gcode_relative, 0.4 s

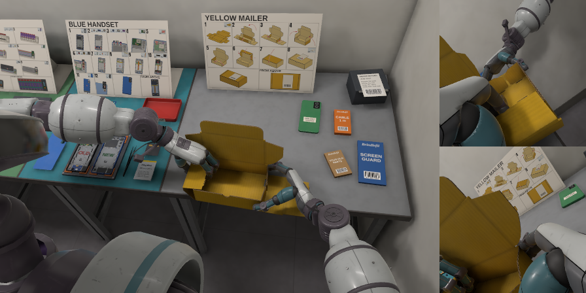R 565 -226 40, -6 94 -33, 100 7 0, 119, tips 21 -19 148, 30 129 151, 6 129 154. L 564 -27 35, 1 -18 -98, -7 98 -18, 31, tips 21 -29 153, 30 -80 153, 6 -81 153. Base. Camera 22 -358 986, 55 25 -79, 29 -95 -10

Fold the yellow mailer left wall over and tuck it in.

T1 G91 G1 X0.0 Y0.0 Z0.0 A0.0 B0.0 C0.0 S112.7
T2 G91 G1 X1.0 Y-2.2 Z0.5 A0.9 B0.1 C0.1 S34.3
T2 M100 (thumb) -0.5 5.6 0.5
T2 M100 (index) 0.0 -3.5 0.0
T2 M100 (middle) 0.0 -1.9 0.0
